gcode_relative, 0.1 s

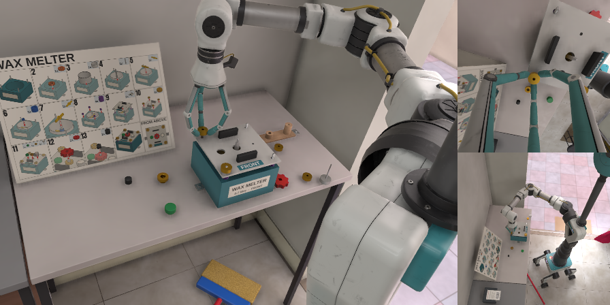R 542 -232 137, 0 -1 -100, -85 53 0, 23, tips 0 -17 199, 15 9 199, -16 9 199. Base. Camera 0 390 753, 45 -63 -64, -74 -66 13

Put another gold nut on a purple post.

G91 G1 X0.1 Y0.3 Z-2.1 A0.0 B0.0 C0.0 S7.8
